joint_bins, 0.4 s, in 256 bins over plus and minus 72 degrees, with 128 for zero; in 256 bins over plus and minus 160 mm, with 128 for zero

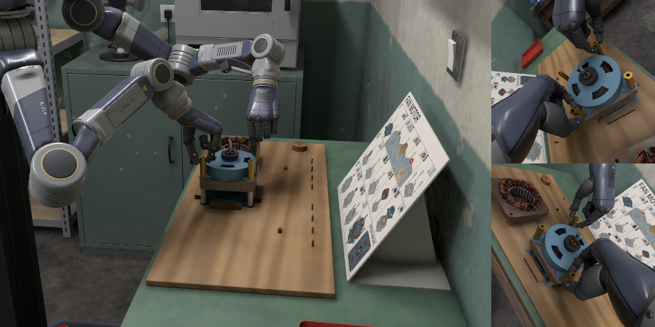R joints 42 50 -83 115 35 -79 32, 436 -53 129, 0 1 -100, 87 50 0, 4, tips 15 33 124, 16 60 125, 6 44 67, -10 40 59, -22 40 53. L joints 21 60 -54 64 78 -86 -61, 546 58 126, 0 1 -100, 2 100 1, 6, tips 15 -32 124, 15 -63 125, 7 -44 68, -10 -40 61, -22 -40 54. Torso joints 644. Base. Camera 658 -1272 643, -9 92 -39, 99 11 2

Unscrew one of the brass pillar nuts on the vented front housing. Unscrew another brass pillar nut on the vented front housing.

99 122 137 124 93 86 189 1 128 131 127 129 125 127 128 128 132 128 128 133 128 127 133 106 146 127 85 141 100 63 0 128 125 128 128 132 128 128 128 131 128 128 131 129 129 130 127 128 128 128
